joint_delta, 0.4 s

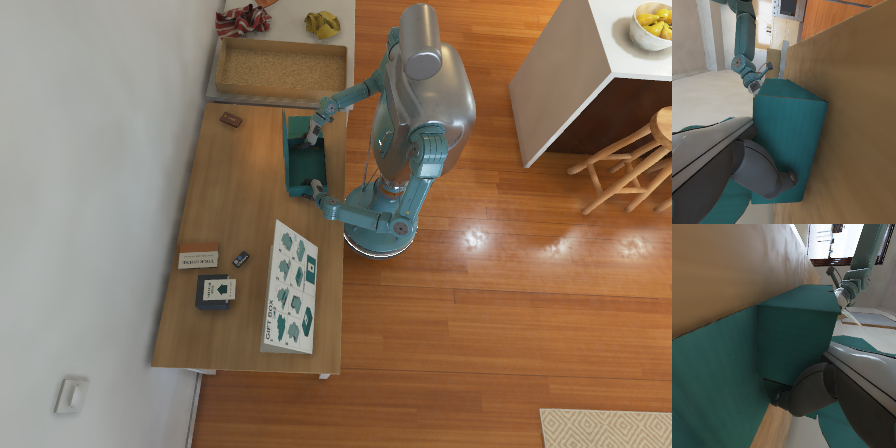R joints -1 20 -21 100 45 -34 -97, 451 -140 26, 76 -5 -65, 7 100 0, 0, tips 14 39 124, 20 50 125, 5 53 125. L joints 11 29 -30 90 86 -38 -114, 445 110 32, 63 -27 -73, 14 96 -23, 8, tips 14 -35 123, 21 -56 123, 4 -59 123. Torso joints 373. Base. Camera 499 929 1544, -10 -40 -91, -99 12 6

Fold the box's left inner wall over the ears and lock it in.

R500501497498503509493500t505529487i498482491m500490494 L494490513473558484406492t502493498i500501499m500500500 T499
